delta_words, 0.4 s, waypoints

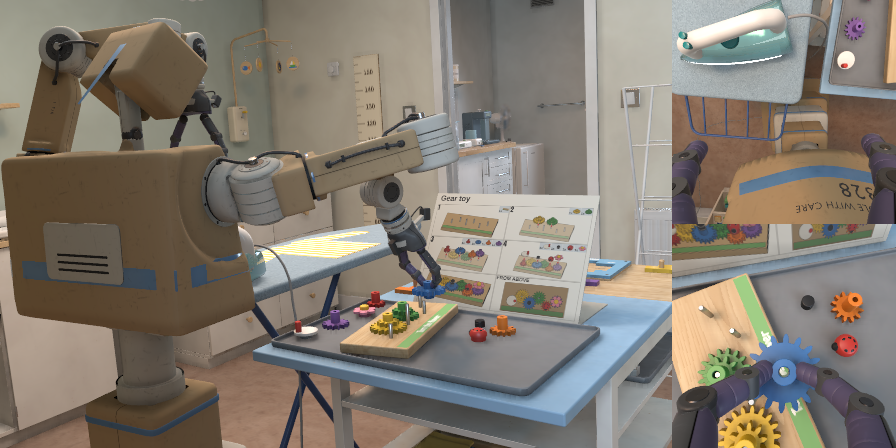R 169 364 1482, 38 88 29, 60 0 -80, 16, tips 0 -16 145, 0 16 146. L -308 76 1565, 0 100 0, 86 0 -51, 126, tips 0 75 146, 0 -74 147. Base. Camera 489, -1 15 99, 100 7 0

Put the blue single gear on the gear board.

R left 44 down 4 away 7 ccw 4 tipleft 1 close 15t500507497i500490496 L right 0 tipaway 0 B500500500
